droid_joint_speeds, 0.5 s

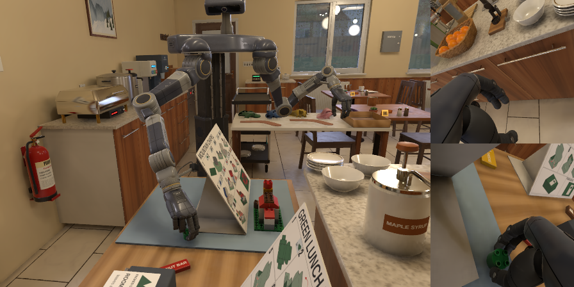R joints 77 61 -102 50 97 -30 -36, 495 -535 29, 0 0 -100, 100 -2 0, 23, tips 15 29 124, 24 67 125, 6 66 125, -10 41 62, -21 40 56. L joints 90 37 -42 101 58 -99 -38, 370 462 245, 0 0 -100, -97 24 -1, 42, tips 15 -18 124, 24 -75 126, 7 -75 125, -10 -40 66, -22 -40 59. Torso joints 688. Base. Camera 1182 -913 548, -78 56 -29, 59 81 -3

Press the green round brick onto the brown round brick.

[0.16, 0.41, -0.03, 0.38, 0.04, -0.22, 0.31, 0.91, 0.000, 0.000, 0.000, 0.000, 0.000, 0.000, 0.000, -0.003, -0.001, 0.000, 0.002, -0.006, -0.001, 0.001, -0.006, 0.00, 0.00, 0.00, 0.00, 0.00, 0.00, 0.00, 0.56, 0.000, 0.000, 0.000, 0.000, 0.000, 0.000, 0.000, 0.000, 0.000, 0.000, 0.000, 0.000, 0.000, 0.000, 0.000, 0.001, 0.000, 0.000, 0.000]
